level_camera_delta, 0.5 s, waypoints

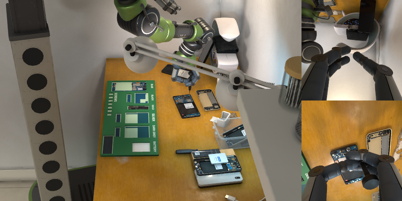R 142 1003 1493, 12 99 -3, 99 -12 5, 0, tips 0 4 125, 12 -2 128, -12 3 128. L 99 752 1655, 77 64 -8, 8 4 100, 4, tips 0 11 146, 12 -10 147, -12 -10 147. Base. Camera 1054, 0 58 81, 100 0 0

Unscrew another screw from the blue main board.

R510500514501654500500t500514487i500486490m500488492 L500500500500501500501t500501501i500500500m500500500 B501500500
